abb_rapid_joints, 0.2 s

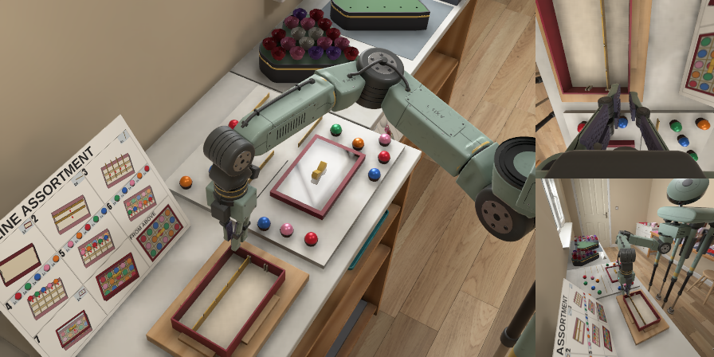R joints 22 102 -86 96 102 -92 -14, 694 239 98, 0 0 -100, 100 -2 0, 14. Torso joints 606. Base. Camera 221 900 1183, 34 -57 -75, -86 -51 0
MoveAbsJ [22.1,101.9,-86.2,96.1,102.3,-92.2,-14.1], vmax, fine, tool0;
g_MoveTo 14.0;
Set_torso [605.9];
Set_base [0.0,0.0,0.0];

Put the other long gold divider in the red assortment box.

MoveAbsJ [28.7,101.6,-85.6,97.0,102.1,-92.9,-19.6], vmax, fine, tool0;
Set_base [-0.1,-0.1,0.0];
